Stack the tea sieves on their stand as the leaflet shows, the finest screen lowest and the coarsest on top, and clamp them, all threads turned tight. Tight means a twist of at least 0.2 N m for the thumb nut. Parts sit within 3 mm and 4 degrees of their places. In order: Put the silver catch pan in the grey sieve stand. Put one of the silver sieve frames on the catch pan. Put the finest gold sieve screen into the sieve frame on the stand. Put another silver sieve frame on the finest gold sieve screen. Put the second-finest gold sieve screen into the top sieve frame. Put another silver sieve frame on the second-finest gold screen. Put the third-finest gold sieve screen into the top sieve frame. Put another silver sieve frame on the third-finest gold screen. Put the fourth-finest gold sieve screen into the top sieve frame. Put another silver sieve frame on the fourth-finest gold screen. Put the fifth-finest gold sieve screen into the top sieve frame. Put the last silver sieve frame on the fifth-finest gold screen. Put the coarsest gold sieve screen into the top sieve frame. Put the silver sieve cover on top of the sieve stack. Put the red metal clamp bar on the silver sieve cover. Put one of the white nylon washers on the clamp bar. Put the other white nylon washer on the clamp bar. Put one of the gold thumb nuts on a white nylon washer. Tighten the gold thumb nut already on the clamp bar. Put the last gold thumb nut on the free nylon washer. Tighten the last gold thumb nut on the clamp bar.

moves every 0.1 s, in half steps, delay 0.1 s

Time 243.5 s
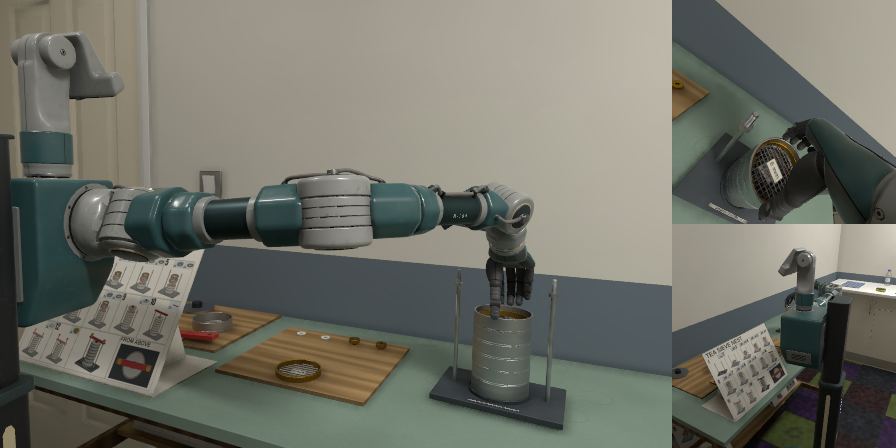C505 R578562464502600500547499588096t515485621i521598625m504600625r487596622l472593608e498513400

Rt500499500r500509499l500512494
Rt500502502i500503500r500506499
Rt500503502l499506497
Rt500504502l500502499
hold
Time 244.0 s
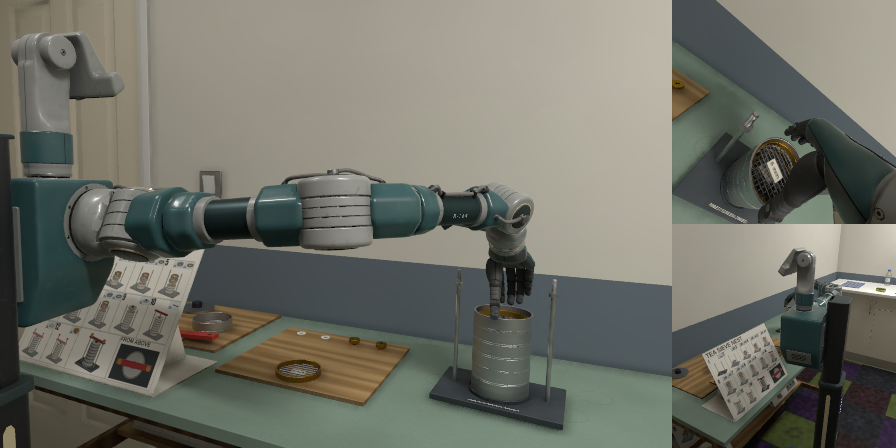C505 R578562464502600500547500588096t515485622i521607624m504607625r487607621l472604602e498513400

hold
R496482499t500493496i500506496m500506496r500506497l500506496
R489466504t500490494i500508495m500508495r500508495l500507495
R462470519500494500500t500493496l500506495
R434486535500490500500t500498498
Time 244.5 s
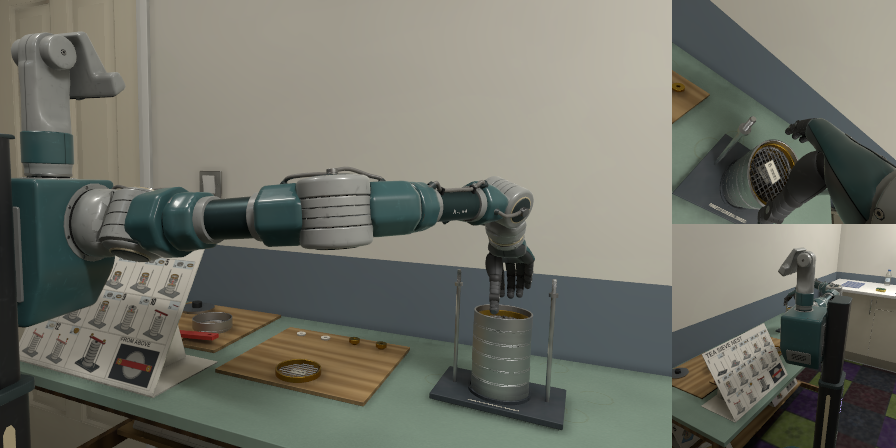C505 R577558465502600500546499589096t515479618i521612620m504613621r487614617l472610598e497512398

R413504547500486500500t502501500
R405514550500484500500l499503497
R404520552500484500500t500500501
R404522552501486502500t499500500
R402522553501484502500
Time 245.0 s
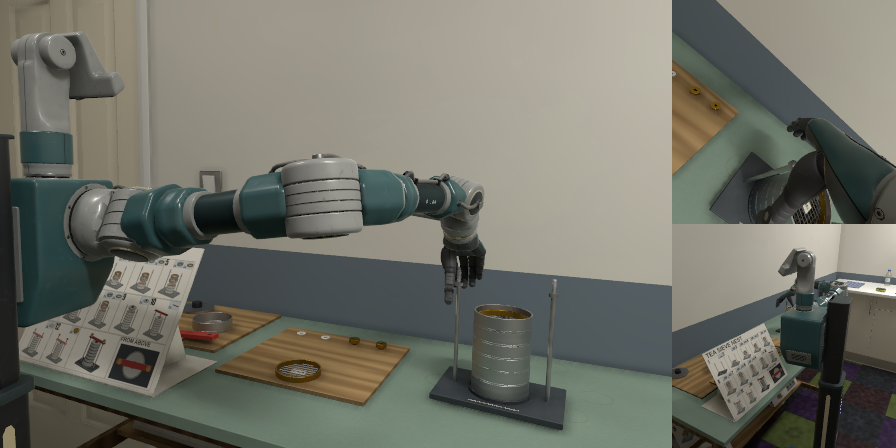C505 R556559476502600500536500593096t516479618i521614619m504615620r487615616l473610598e494508392

R402522553500484500500t499500500
R402522553500484500500
R404522552501484502500
R404522552501484502500
R402520553501486502500
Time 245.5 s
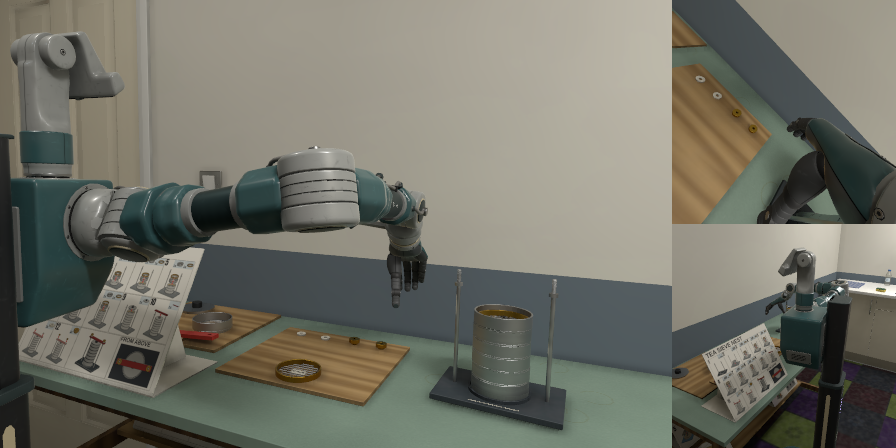C505 R529566491501600500521500598096t515479618i521614619m504615620r487615616l473610598e494507393

R401522551500486500500
R402522553500484500500
R403522550501484502500
R404522552501484502500
R403522550500484500500
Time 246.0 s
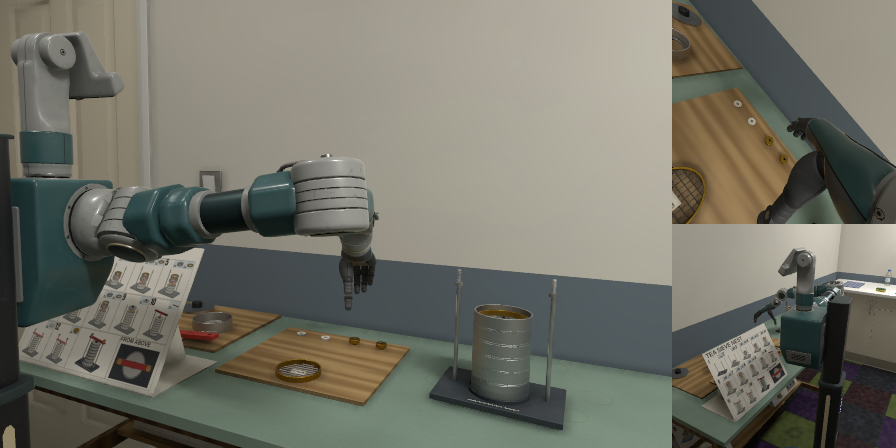C505 R506570504501600500508500600096t515479618i521614619m504615620r487615616l473610598e497509398

R402522553500484500500
R403520550501484502500
R403522550501484502500
R403522550500486500500
R402522553500486500500
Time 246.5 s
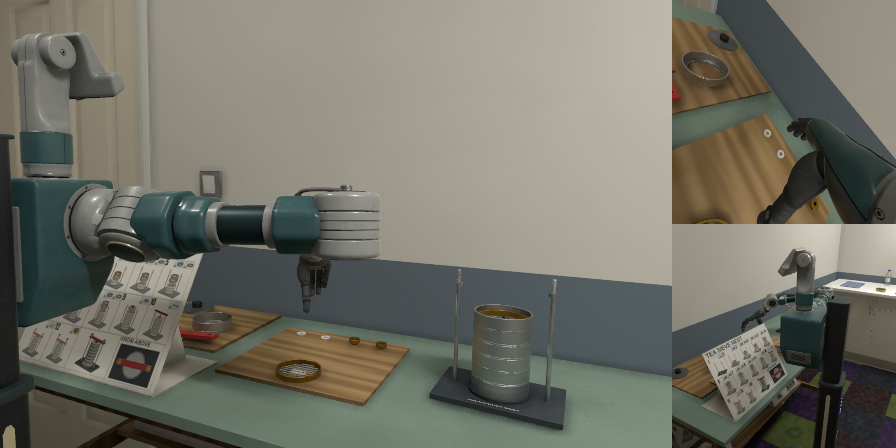C505 R478576519500600500493500600096t515479618i521614619m504615620r487615616l473610598e504523417

R404522552500484500500e508556584
R403522550500484500500e500552591
R403520550500484500500e494550593
R403522550500484500500
R403522550500484500500
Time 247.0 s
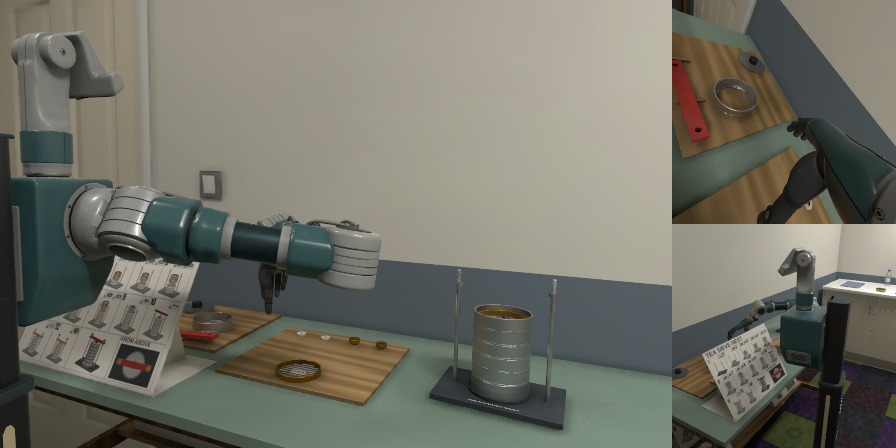C505 R453582533501600500479500598096t515479618i521614619m504615620r487615616l473610598e503538442

R403522550500486500500
R404522552501486502500
R405520550501486502500
R410520546500486500500
R417518541502486499500
